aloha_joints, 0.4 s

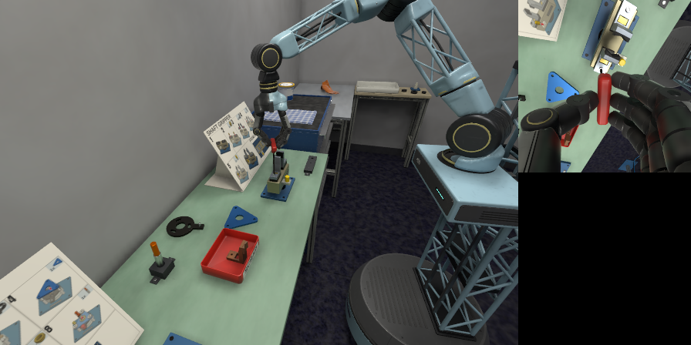R joints 40 39 61 96 -32 70 -165, 706 28 1118, -8 4 -100, -97 -24 7, 12, tips 0 -19 176, 30 16 177, 0 16 177, -30 16 178. Torso joints 530. Camera 573 858 1511, 19 -82 -53, -98 -20 -4
[0.696, 0.681, 1.058, 1.683, -0.559, 1.214, -2.876, 0.08, 0.000, -0.019, 0.176, 0.030, 0.016, 0.177, 0.000, 0.016, 0.177, -0.030, 0.016, 0.178, 0.530]

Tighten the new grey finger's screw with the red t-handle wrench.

[0.688, 0.670, 1.035, 1.690, -0.540, 1.192, -2.796, 0.00, 0.000, 0.003, 0.166, 0.030, 0.002, 0.172, 0.000, 0.006, 0.173, -0.030, 0.003, 0.172, 0.530]
